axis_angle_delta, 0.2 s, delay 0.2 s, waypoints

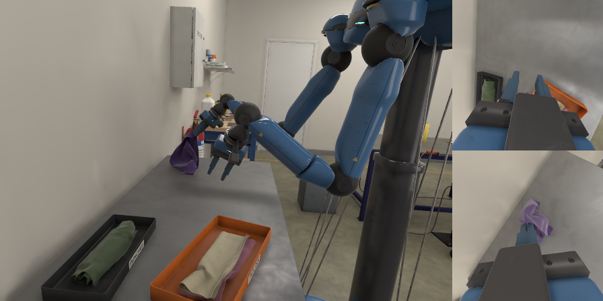R 666 -403 194, 66 0 -75, -50 -74 -45, 2. L 497 138 175, 37 -30 -88, -92 -1 -38, 36. Base. Camera 414 1003 469, 7 -97 -24, -100 -8 5

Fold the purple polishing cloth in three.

right position: -0.8 3.0 3.4; rotation: -0.66 -0.10 0.74 15.5; gripper: 0.0
left position: 1.0 -0.5 0.3; rotation: -0.84 -0.34 -0.42 5.3
base: 0.0 0.1 0.0
